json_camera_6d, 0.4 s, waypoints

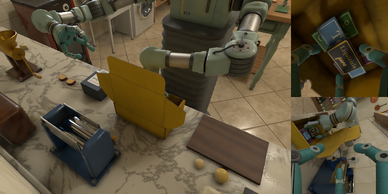R -240 -195 714, 82 53 -21, -34 16 -93, 65, tips 0 -41 147, 35 20 147, -35 20 147. L 25 25 810, 2 70 72, -56 60 -56, 85, tips 0 52 147, 43 -25 146, -43 -25 146. Base. Camera 662, -3 -69 -72
{"right": {"position": [-0.240, -0.195, 0.714], "rotation": [0.458, -0.832, -0.313, -0.344, 0.159, -0.925], "gripper": 0.065, "thumb": [0.000, -0.041, 0.147], "index": [0.035, 0.020, 0.147], "middle": [-0.035, 0.020, 0.147]}, "left": {"position": [0.025, 0.025, 0.810], "rotation": [0.825, 0.392, -0.407, -0.564, 0.602, -0.565], "gripper": 0.085, "thumb": [0.000, 0.052, 0.147], "index": [0.043, -0.025, 0.146], "middle": [-0.043, -0.025, 0.146]}, "base": [0.000, 0.000, 0.000]}

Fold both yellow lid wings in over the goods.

{"right": {"position": [-0.238, -0.194, 0.713], "rotation": [0.458, -0.832, -0.313, -0.344, 0.159, -0.925], "gripper": 0.066, "thumb": [0.000, -0.041, 0.147], "index": [0.035, 0.021, 0.147], "middle": [-0.035, 0.021, 0.147]}, "left": {"position": [0.027, 0.023, 0.807], "rotation": [0.825, 0.392, -0.407, -0.564, 0.602, -0.564], "gripper": 0.087, "thumb": [0.000, 0.052, 0.147], "index": [0.045, -0.026, 0.146], "middle": [-0.045, -0.025, 0.146]}, "base": [0.000, 0.000, 0.000]}
